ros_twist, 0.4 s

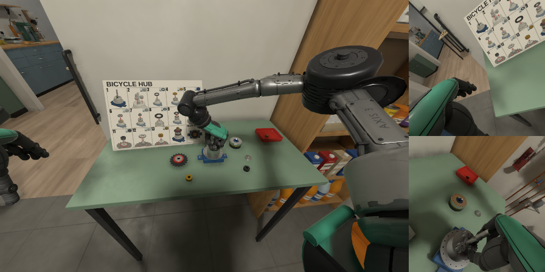R 495 -265 82, 0 0 -100, -26 -96 0, 6, tips 15 32 125, 16 61 126, 7 45 63, -10 43 56, -22 42 51. L 451 213 195, 0 0 -100, -100 0 0, 96, tips 15 12 123, 21 -106 124, 4 -106 125, -13 -107 122, -28 -104 102. Base. Camera 143 -37 448, 71 -36 -61, -41 -91 6

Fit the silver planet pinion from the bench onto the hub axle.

right_twist: {linear: {x: -0.003, y: 0.000, z: 0.039}, angular: {x: 0.00, y: 0.00, z: 0.00}}
right_gripper: {position: 0.015}
right_thumb: {thumb_x: -0.001, thumb_y: -0.018, thumb_z: -0.002}
right_index: {index_x: -0.003, index_y: 0.016, index_z: -0.002}
right_middle: {middle_x: 0.000, middle_y: -0.002, middle_z: 0.010}
right_ring: {ring_x: 0.000, ring_y: -0.002, ring_z: 0.009}
right_little: {little_x: 0.000, little_y: -0.004, little_z: 0.007}
left_twist: {linear: {x: 0.000, y: 0.000, z: 0.000}, angular: {x: 0.00, y: 0.00, z: 0.00}}
left_gripper: {position: 0.096}
left_thumb: {thumb_x: 0.000, thumb_y: 0.000, thumb_z: 0.000}
left_index: {index_x: 0.000, index_y: 0.000, index_z: 0.000}
left_middle: {middle_x: 0.000, middle_y: 0.000, middle_z: 0.000}
left_ring: {ring_x: 0.000, ring_y: 0.000, ring_z: 0.000}
left_little: {little_x: 0.000, little_y: 0.000, little_z: 0.000}
cmd_vel: {linear: {x: 0.000, y: 0.000}, angular: {z: 0.000}}
